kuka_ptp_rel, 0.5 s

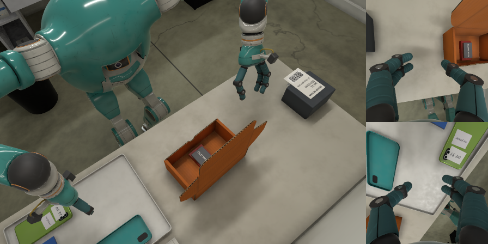R joints 149 99 -112 109 -74 85 15, 482 -368 94, 2 -1 -100, -93 -36 -1, 59, tips 0 -39 145, 12 38 146, -12 37 146. L joints 148 93 -104 119 -82 58 -37, 550 220 136, 42 -26 -87, -11 -97 24, 56, tips 0 37 145, 12 -36 147, -12 -36 147. Torso joints 295. Base. Camera 814 -232 794, -42 29 -86, 64 77 -5

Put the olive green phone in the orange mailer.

R: PTP_REL {A1 -2.94, A2 15.55, A3 2.31, A4 -0.76, A5 -4.23, A6 4.74, A7 5.12}
R: GRIP(59.6)
L: GRIP(56.6)
